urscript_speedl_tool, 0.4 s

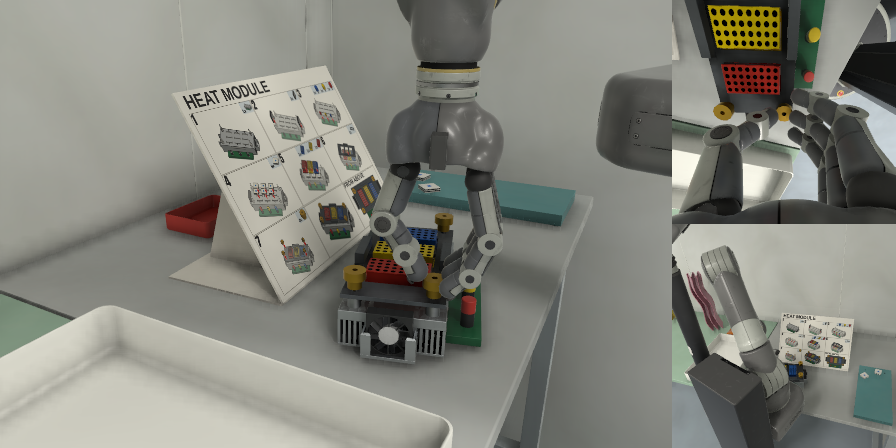R 106 253 549, 0 100 0, 97 0 -25, 14, tips 0 -20 176, 30 17 178, 0 17 177, -30 17 178. Base. Camera 361, 0 35 94, 100 0 0

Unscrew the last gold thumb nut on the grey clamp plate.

speedl(in_tool([0.001, 0.001, 0.001, 0.00, 0.01, -2.16]), a=5)
rq_move(229)
set_thumb([0.000, 0.000, 0.000])
set_index([0.000, 0.000, 0.000])
set_middle([0.000, 0.002, 0.002])
set_ring([0.000, 0.000, 0.000])
set_base([0.000, 0.000, 0.000])
